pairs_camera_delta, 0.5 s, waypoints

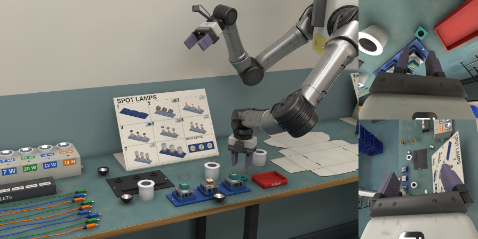R 62 -286 1685, -67 70 -23, -49 -18 85, 94. L 231 161 1642, -1 95 31, 90 15 -41, 39. Base. Camera 746, 1 -95 -31

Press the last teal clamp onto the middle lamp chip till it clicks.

R: position x=+0 y=+0 z=+0 | L: position x=+10 y=+10 z=+19 rotation rx=-0.3 ry=+17.9 rz=+5.9 | base forward=+0 left=+0 turn_left=+0.0
